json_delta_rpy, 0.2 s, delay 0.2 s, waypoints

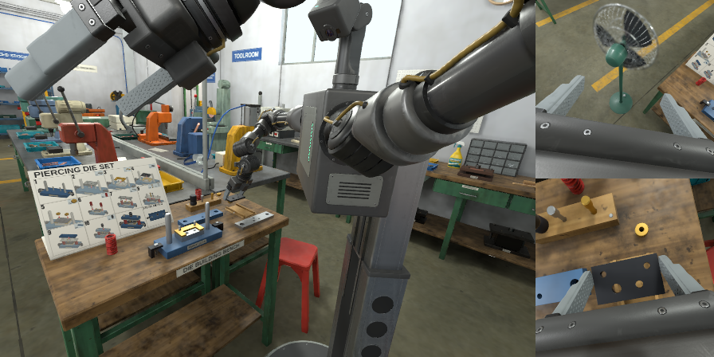R 395 -482 76, 37 -33 -87, -67 -74 -1, 93. L 408 448 531, 80 4 -60, -6 -99 -15, 110. Base. Camera 237 702 536, -1 -96 -29, -100 -1 6

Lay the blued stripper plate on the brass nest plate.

{"right": {"position": {"x": 26.4, "y": 63.6, "z": 72.6}, "rotation": {"roll": -0.5, "pitch": 0.5, "yaw": 0.0}, "grip": 0.76}, "left": {"position": {"x": 0.9, "y": 1.2, "z": -0.3}, "rotation": {"roll": -0.1, "pitch": 0.0, "yaw": 0.0}}}
